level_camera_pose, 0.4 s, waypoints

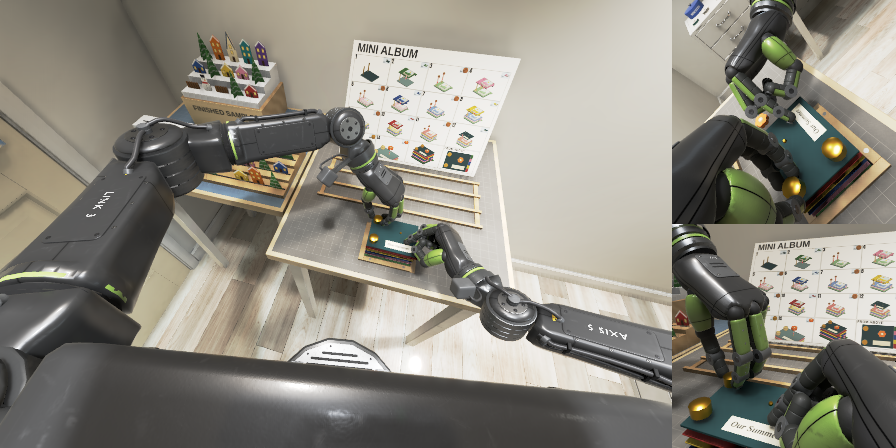R 164 483 274, -61 66 44, 25 -37 90, 0, tips 21 44 80, 18 42 122, 6 44 74, -10 40 66, -22 39 60. L 98 473 334, -1 100 1, -89 -1 45, 13, tips 17 -34 124, 24 -63 125, 6 -60 124, -10 -43 56, -22 -42 51. Base. Head 5 57. Camera 547, 0 83 55, 100 0 0
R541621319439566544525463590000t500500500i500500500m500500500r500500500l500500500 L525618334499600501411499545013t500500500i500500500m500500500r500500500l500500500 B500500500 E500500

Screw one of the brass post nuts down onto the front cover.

R541622319439566543525464590000i499498500 L525619333500600500476500597000t499499499i500501500m500501499l501501501
